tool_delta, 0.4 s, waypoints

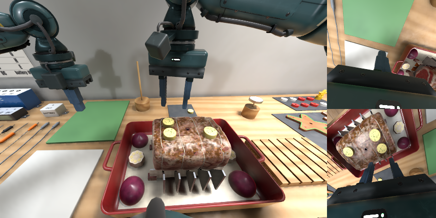R 28 145 244, 0 100 0, -98 0 21, 44. L -262 186 285, -1 100 -1, 100 1 9, 0. Base. Head -3 34. Camera 339, 0 56 83, 100 0 0

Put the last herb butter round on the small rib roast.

R353458562500500499499 L500500500500500500501 B500500500
